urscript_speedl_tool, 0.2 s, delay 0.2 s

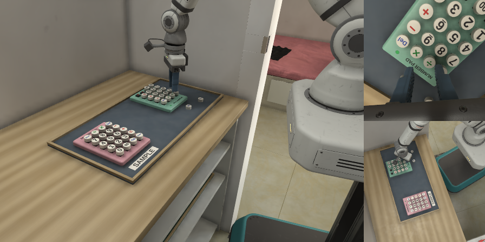R -12 404 923, 0 100 0, -28 0 96, 30. Base. Camera 482, 2 51 86, 100 -4 0

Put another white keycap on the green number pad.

speedl(in_tool([-0.047, -0.054, 0.092, 0.01, -0.01, 0.03]), a=5)
rq_move(186)
set_base([0.000, 0.000, 0.00])
